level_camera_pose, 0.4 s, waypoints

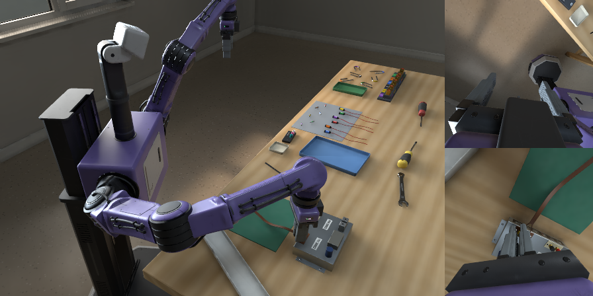R 197 743 678, 0 100 0, -8 0 100, 9. L 15 487 1420, 0 100 0, -10 0 -99, 94. Base. Camera 796, -1 56 83, 100 2 0
R549686419500600500492500600009 L504622605500600500490500401094 B500500500

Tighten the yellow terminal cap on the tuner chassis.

R549686420500600500493500600019
